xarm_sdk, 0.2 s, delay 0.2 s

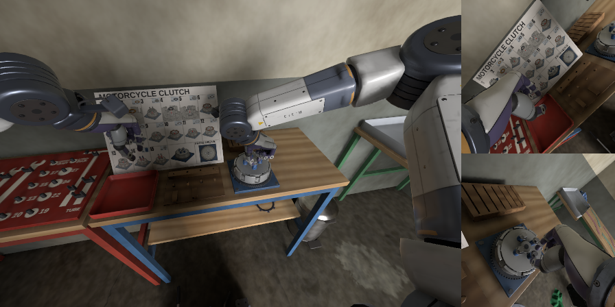R 506 -166 937, -1 -1 -100, 47 -89 0, 9, tips 15 30 125, 15 64 126, 6 44 74, -10 40 66, -22 39 59. L 497 177 1033, 0 0 -100, -97 26 0, 11, tips 15 -28 124, 15 -66 126, 7 -43 74, -10 -40 66, -22 -39 59. Base. Camera 133 -15 1307, 75 -13 -65, -18 -98 0
right.set_servo_cartesian([506.4, -166.0, 936.5, 180.0, 0.6, 27.7])
right.set_gripper_position(82)
right.move_thumb(14.8, 29.6, 124.7)
right.move_index(15.3, 64.1, 125.6)
right.move_middle(6.3, 43.7, 74.1)
right.move_ring(-9.7, 40.2, 65.9)
right.move_little(-21.6, 38.9, 59.3)
left.set_servo_cartesian([497.3, 176.8, 1032.9, -179.9, 0.0, -105.1])
left.set_gripper_position(100)
left.move_thumb(15.0, -28.3, 124.2)
left.move_index(15.4, -65.8, 125.7)
left.move_middle(6.7, -43.4, 73.9)
left.move_ring(-9.7, -40.4, 65.9)
left.move_little(-21.6, -38.9, 59.5)
base.move(0.0, 0.0, 0.0)

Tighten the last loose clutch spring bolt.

right.set_servo_cartesian([507.7, -166.2, 936.8, 180.4, 0.0, 79.4])
right.set_gripper_position(80)
right.move_thumb(14.6, 29.1, 124.7)
right.move_index(15.2, 63.9, 125.6)
right.move_middle(6.1, 44.0, 74.0)
right.move_ring(-9.8, 40.1, 65.9)
right.move_little(-21.5, 39.1, 59.2)
left.set_servo_cartesian([497.3, 176.6, 1032.7, -179.9, 0.1, -105.1])
left.set_gripper_position(102)
left.move_thumb(15.0, -28.4, 124.2)
left.move_index(15.3, -65.6, 125.7)
left.move_middle(6.6, -43.5, 74.0)
left.move_ring(-9.7, -40.4, 66.0)
left.move_little(-20.7, -38.9, 59.6)
